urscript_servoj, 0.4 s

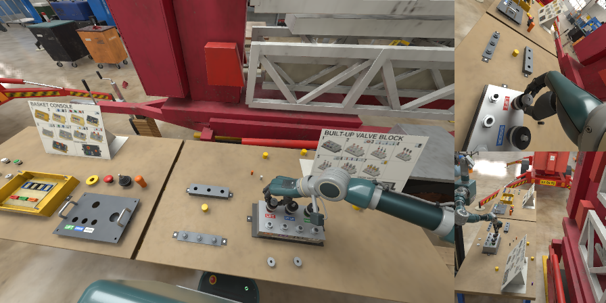R joints 80 67 -105 124 87 -36 -24, 389 -116 148, 0 1 -100, 26 96 1, 20, tips 14 28 124, 25 64 126, 7 63 125, -10 42 56, -22 42 51. Torso joints 830. Base. Camera 129 10 698, 64 13 -76, 19 -98 0
servoj([1.3887, 1.1743, -1.8359, 2.1597, 1.5246, -0.6342, -0.4243])
rq_move(201)
set_thumb([0.014, 0.028, 0.124])
set_index([0.025, 0.064, 0.126])
set_middle([0.007, 0.063, 0.125])
set_ring([-0.010, 0.042, 0.056])
set_little([-0.022, 0.042, 0.051])
set_torso([0.830])
set_base([0.000, 0.000, 0.0000])

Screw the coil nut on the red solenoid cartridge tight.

servoj([1.3358, 1.0124, -1.7036, 1.9332, 1.9741, -1.0412, -1.2988])
rq_move(183)
set_thumb([0.014, 0.024, 0.124])
set_index([0.024, 0.067, 0.126])
set_middle([0.006, 0.066, 0.125])
set_ring([-0.010, 0.042, 0.057])
set_little([-0.021, 0.041, 0.052])
set_base([0.000, 0.000, 0.0001])
